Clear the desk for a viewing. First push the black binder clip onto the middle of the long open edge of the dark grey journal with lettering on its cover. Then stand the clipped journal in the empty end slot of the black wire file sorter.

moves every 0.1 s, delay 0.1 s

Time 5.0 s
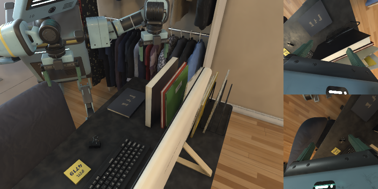C538 R420614420501600500596499527110e344572408 L513609462499600500596500527110e517574537

hold
R500499500 L500501500
R500496500e501503499 Le501499500
R500492500e502503498 Le501497501
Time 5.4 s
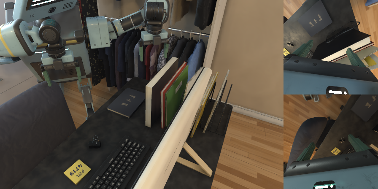C538 R420613420501600500596499527110e344572407 L513609462499600500596501527110e517574537

R500489500e502499499 Le502496501
R500486500e502495500 Le502495501
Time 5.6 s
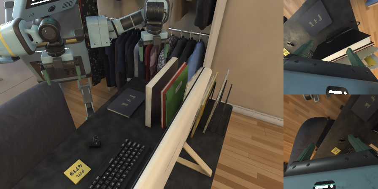C538 R420611420501600500596499527110e345572407 L513609462499600500596501527110e518573537

R500484500e502491501 L500501500e502494501
R500482500499500500500e501489502 Le503493501
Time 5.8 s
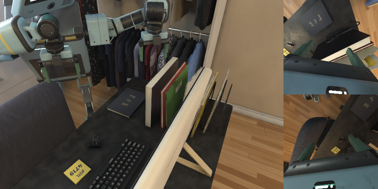C538 R420608420501600500596499527110e345570407 L513609462499600500596501527110e518571537

R500480500e501487502 Le503492501
R500481501e501485502 Le502491501
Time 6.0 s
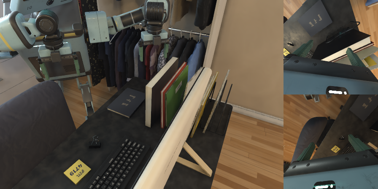C538 R420603420501600499596499527110e345567408 L513609462499600500596501527110e519570538

R500481500e501485503 Le502491501
R500481500e501485503 Le501491501
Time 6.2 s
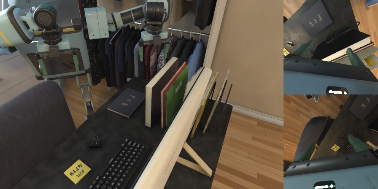C538 R420598421501600499596499527110e345564408 L513609462499600500596501527110e519568538

R500483500e500486503 Le501490501
R500487500e500489502 L501500500e501491501
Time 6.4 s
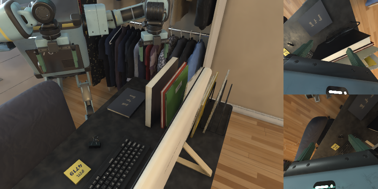C538 R420595421501600499596499527110e346561409 L513609462499600500596501527110e519565538

R501488500e500491502 Le500490501
R500493500501500500500e500497501 L500500500
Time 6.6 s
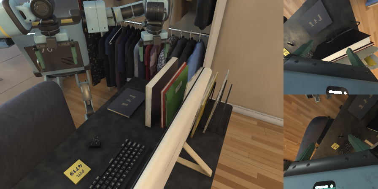C538 R420592420501600499596499527110e346559410 L513609462499600500596501527110e519563539

Re501498501 Le500496500
hold
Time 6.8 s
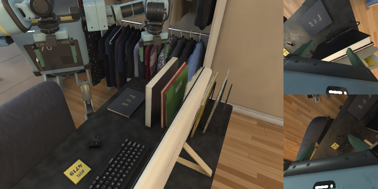C538 R420591421501600500596499527110e346558410 L513609462499600500596501527110e519562539

hold
hold
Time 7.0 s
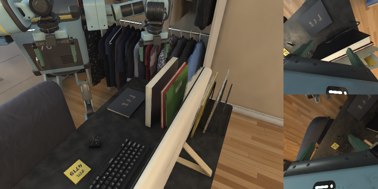C538 R420591421501600500596499527110e346558410 L513609462499600500596501527110e519562539

hold
hold
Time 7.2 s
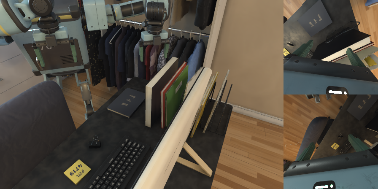C538 R420591420501600500596499527110e346558410 L513609462499600500596501527110e519562539

R487500495e485493497 L492504503500496502480e499500504
R474500489e469484494 L483509507499492505470e496493509
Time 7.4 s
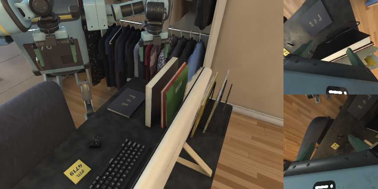C538 R416591419501600500596499527110e343557409 L511610463497600500595503531103e519562539

R463499486e458480495 L476514510499489507500e493483516
R457498484e454487495 L475519513498487507500e490477518
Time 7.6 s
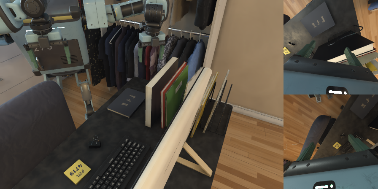C538 R407591415501600500596499527110e334553408 L505614466492600498592508539080e518559543

R454500483e454500494 L479529516498485506500
R452500482e452504496 L486537516497484505500
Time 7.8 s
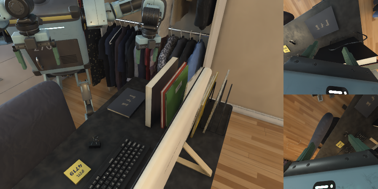C538 R400591413501600500596499527110e324552407 L502619468489599496587512547080e515554547

R451500481e453504499 L495544513497484501500
R451500481e452498504 L503548510497485496500
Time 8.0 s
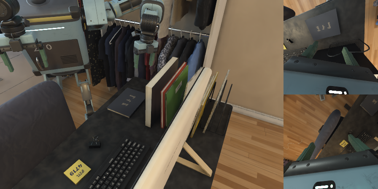C538 R386591407501600500596499527110e313553406 L501631472489599492579514560080e513551549

R452500481e452496508 L508551502498486493500
R452500481e455502509 L510550494498487491500
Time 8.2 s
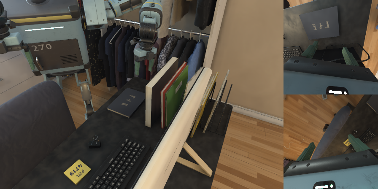C538 R378591404502600500596499527110e302552408 L502639472494599490575511566080e515553547

R460500484e465505508 L508548485498487490500
R471500489e474504507 L505544477498486489500
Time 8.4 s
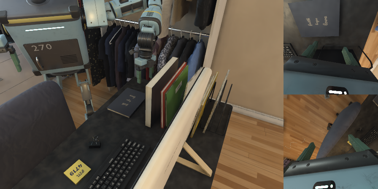C538 R369591400501600500596499527110e293554410 L504650470502599488568507573080e518561543

R484499494 L498540470499485490500
R494500497 L491534465499485492500
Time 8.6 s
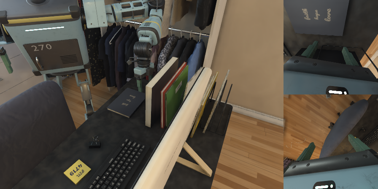C538 R365591399501600500596499527110e290554411 L503659463510599489560503580080e521578538

L488524468499487494500
R500500500 L489514475499490496500
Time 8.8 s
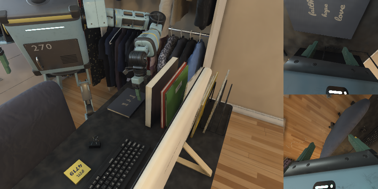C538 R364591399501600500596499527110e289555411 L500665456516598489552501585080e520594532

L493507485
L497503495500498499500
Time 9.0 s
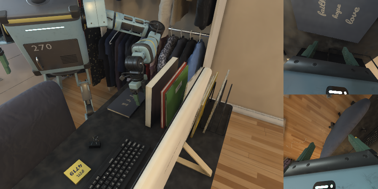C538 R364591399501600500596499527110e289554411 L499667452518598490548501588080e518601529

hold
hold
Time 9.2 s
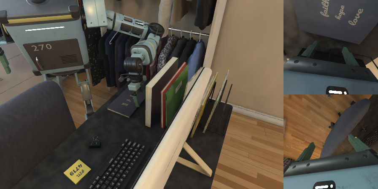C538 R364591399501600500596499527110e289554411 L499667452518598490548500588080e518602528

L501506499
L502513498
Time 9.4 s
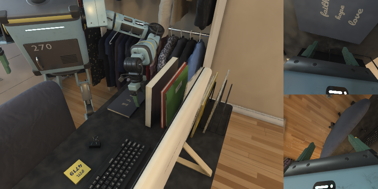C538 R364591399501600500596499527110e290554411 L499668452518598490548500588080e518602528

L502520497
L500522498
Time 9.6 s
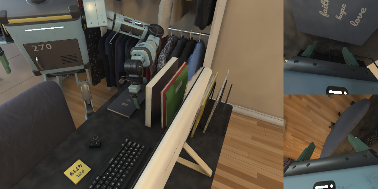C538 R364591399501600500596499527110e290554411 L499672452518598490548500588080e517604528

L492516505500496501500
L483508512500491502500
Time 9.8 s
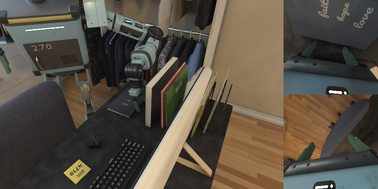C538 R365591399501600500596499527110e290554411 L498676452518598490546500589080e516607528

L477503517501489502500
L474503519501488503500
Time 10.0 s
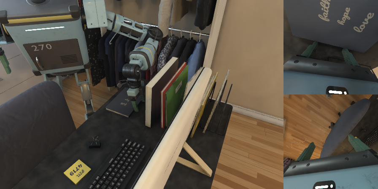C538 R364591399501600500596499527110e290554411 L493677456517598493538500592080e516608529

L474501519501487503500
L475501519501487503500
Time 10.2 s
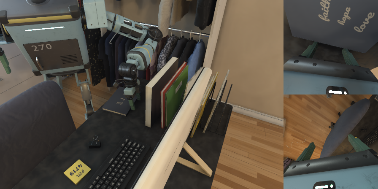C538 R364591399501600500596499527110e290554411 L488677460516599495529500596080e515609530

L480500515500490502500
L485500511500493502500
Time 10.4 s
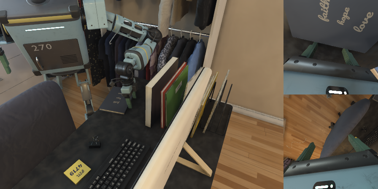C538 R364591399501600500596499527110e290554411 L482677464514599496520501598080e515609531

L492500505
hold
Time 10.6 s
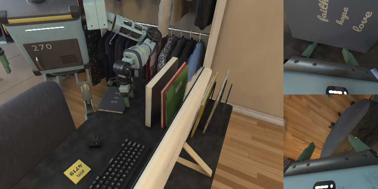C538 R364591399501600500596499527110e290554411 L481677465514599497519501598080e515610531

L500500500
hold
L501499500
L502492499
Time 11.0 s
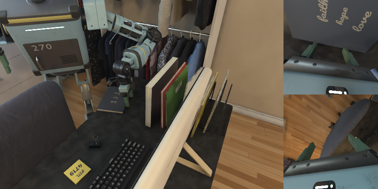C538 R364591399501600500596499527110e290554411 L481677465514599497519501598080e515610531

L502483498500501500468
L500476495501507501500
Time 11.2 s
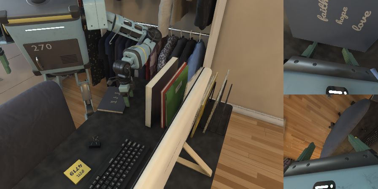C538 R364591399501600500596499527110e290554411 L482673465514599497519501598079e515608531

L497473492501513503466
L494475485501516504500
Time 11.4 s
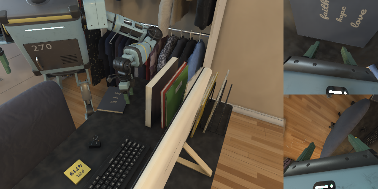C538 R364591399501600500596499527110e290554411 L481667463511599496529500596050e516606530

L490479478502516504500
L486482472502517504500
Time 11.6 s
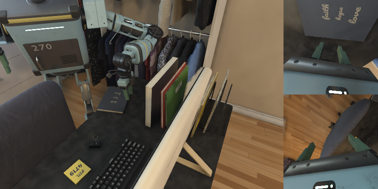C538 R364591399501600500596499527110e290554411 L479663458508600496540500592045e516608526

L484486467502517504500
L482489462503517503500
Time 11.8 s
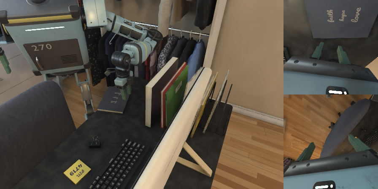C538 R364591399501600500596499527110e290554411 L476659451505600497552500585045e514612518

L480491458503517503500e486515450
L479493457502516503500e488503449
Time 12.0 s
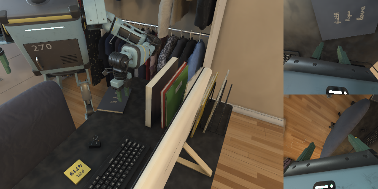C538 R364591399501600500596499527110e290554411 L472658444503600498560500580045e511616507

L479495456502516503500e488495449
L478497455503516503500e484495450
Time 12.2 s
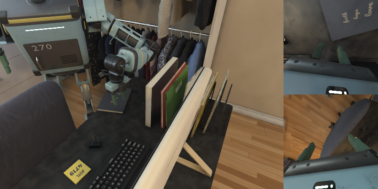C538 R364591399501600500596499527110e290555411 L467656432500600500572500569045e508615496

L478499455503516503500e481491452
L478501456503516502500e478492455
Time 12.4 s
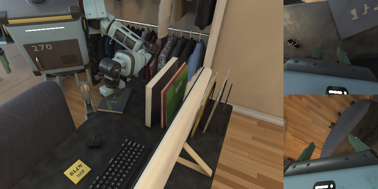C538 R364591399501600500596499527110e290554411 L463656425498600503578500562045e504614485

L478502456502516502500e474495457
L479506459503517502500
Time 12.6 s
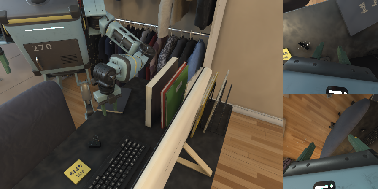C538 R364591399501600500596499527110e290555411 L457656412497600506587500549045e498612475

L481507462503517502500
L482509467503517502500
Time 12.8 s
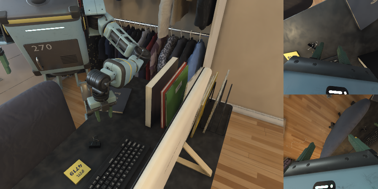C538 R364591399501600500596499527110e290555411 L454657406497600509592499540045e491611466

L484511473503517501500
L488513480503516501500
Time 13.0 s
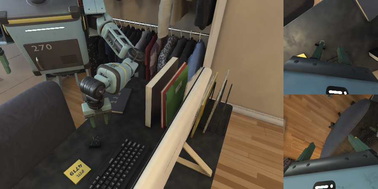C538 R364591399501600500596499527110e290555411 L449660398497599512597500525045e484610460

L492515486503516501500
L495514492503513501500
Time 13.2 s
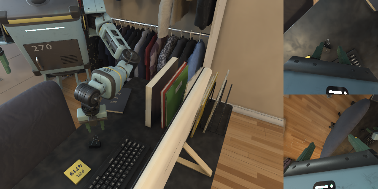C538 R364591399501600500596499527110e290555411 L448662395498599515599500516045e480610457

L497510496502509500500
L499505499500505500500
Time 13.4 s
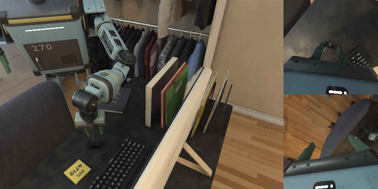C538 R364591399501600500596499527110e290555411 L447665393499599517600500507045e477610455

hold
L501500500500500500500
